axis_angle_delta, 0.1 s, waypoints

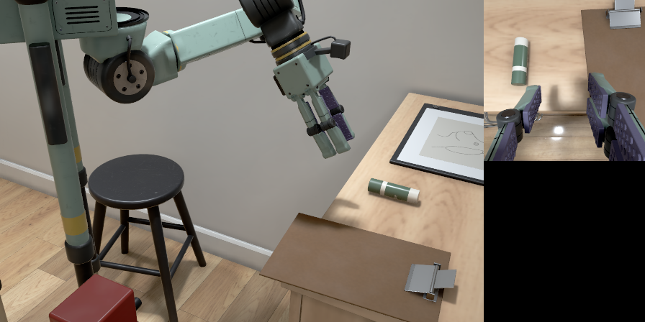R 538 -340 914, 40 -40 -83, -71 -70 0, 45. Camera 164 -1026 1300, 26 83 -49, 96 -29 1

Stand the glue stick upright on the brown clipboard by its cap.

position: 3.3 0.7 -1.5; rotation: 0.19 0.42 0.88 0.3
